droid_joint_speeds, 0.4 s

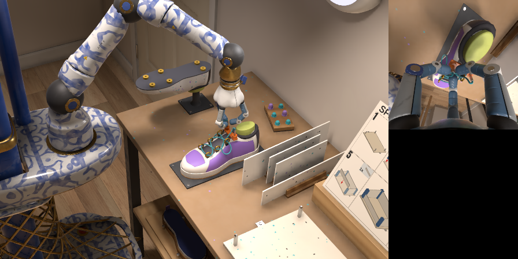R joints -9 38 -50 90 31 67 38, 507 -214 131, 0 0 -100, 6 -100 0, 12, tips 0 -14 133, 12 7 133, -12 7 133. Torso joints 467. Base. Camera -218 -1453 1313, 34 69 -65, 90 -43 2

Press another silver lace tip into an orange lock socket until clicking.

[0.00, 0.00, 0.00, 0.00, 0.00, 0.00, 0.00, 0.93, 0.000, 0.007, 0.001, -0.006, -0.002, 0.002, 0.007, -0.003, 0.000, 0.000, 0.000, 0.000, 0.000]
